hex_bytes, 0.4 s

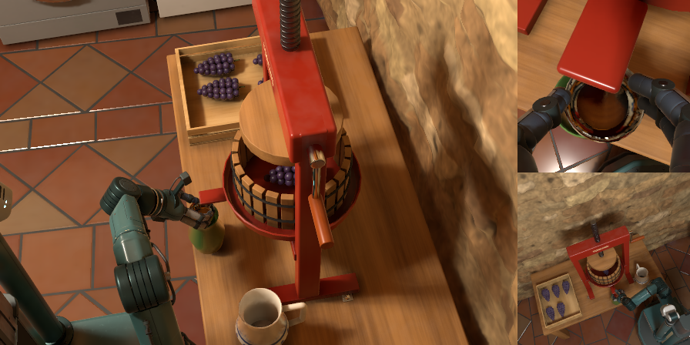R -189 1414 871, 64 71 30, 52 -11 -84, 45, tips 0 -31 122, 10 24 123, -10 32 123. Camera 2137, -3 82 56, 100 4 0

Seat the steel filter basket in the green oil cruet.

7F27648717F280481FB868007E281380081780480081580D
